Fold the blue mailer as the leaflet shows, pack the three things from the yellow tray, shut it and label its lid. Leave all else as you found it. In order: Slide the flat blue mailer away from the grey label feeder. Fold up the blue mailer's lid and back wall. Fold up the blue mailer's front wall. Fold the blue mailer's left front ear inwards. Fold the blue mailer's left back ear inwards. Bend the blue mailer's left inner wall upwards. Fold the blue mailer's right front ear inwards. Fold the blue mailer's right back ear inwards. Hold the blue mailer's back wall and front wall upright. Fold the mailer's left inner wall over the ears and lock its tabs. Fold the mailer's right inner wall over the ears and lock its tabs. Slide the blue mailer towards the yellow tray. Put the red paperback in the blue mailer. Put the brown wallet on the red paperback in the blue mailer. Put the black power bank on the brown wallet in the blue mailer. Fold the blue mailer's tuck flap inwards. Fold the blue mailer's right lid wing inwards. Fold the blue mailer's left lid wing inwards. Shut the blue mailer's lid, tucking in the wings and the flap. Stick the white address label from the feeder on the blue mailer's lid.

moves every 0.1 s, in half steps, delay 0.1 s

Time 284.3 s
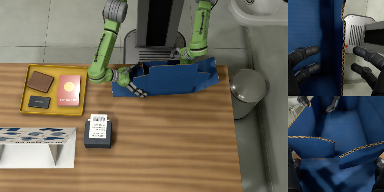C566 R514889443587547512514500401126t519415642i518591637m482586641r482418644e481830504 L560888465478596519494479598059t519537639i518462638m482462638r482538638e589829529

hold
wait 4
L500472502
L500422502
L507394494494516499500
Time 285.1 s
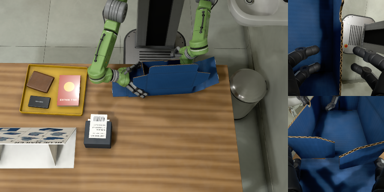C566 R514889443587547512514500401126t519415641i518591637m482586641r482418644e481830504 L560884466478596519494480598059t519537638i518462638m482462638r482538638e589829529

L517398482486544501500
L523418473478568501500
Re500500500 L530438465472582502500e497496478
Re500498500 L544454466469586500500e503514483
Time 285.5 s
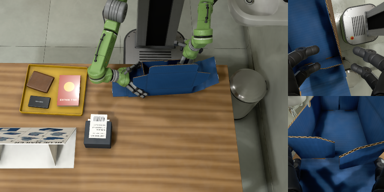C566 R514889443587547512514500401126t519415641i518591637m482586641r482418644e481830504 L564864461483598513529493595059t519537638i518462638m482462638r482538638e589820527

L566468472469586500500
R501500504 L588482480469586500500e519512510
L607494486469582498500
L621500491471578498500e524516519
